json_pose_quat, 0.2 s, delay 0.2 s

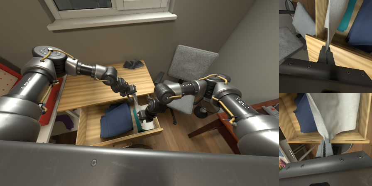R 347 0 269, -1 36 -93, 30 -89 -34, 4. L 538 70 289, 33 -35 -88, -15 90 -42, 3. Base. Head 3 54. Camera 123 4 889, 58 3 -81, 5 -100 0
{"right": {"position": [0.347, 0.000, 0.269], "rotation": [0.181, -0.972, -0.150, -0.022], "gripper": 0.004}, "left": {"position": [0.538, 0.070, 0.289], "rotation": [0.147, -0.111, 0.962, -0.200], "gripper": 0.003}, "base": [0.000, 0.000, 0.000], "head": [0.052, 0.948]}

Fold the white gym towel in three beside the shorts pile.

{"right": {"position": [0.344, 0.008, 0.255], "rotation": [0.181, -0.972, -0.148, -0.023], "gripper": 0.002}, "left": {"position": [0.536, 0.078, 0.274], "rotation": [0.150, -0.109, 0.962, -0.200], "gripper": 0.004}, "head": [0.049, 0.950]}
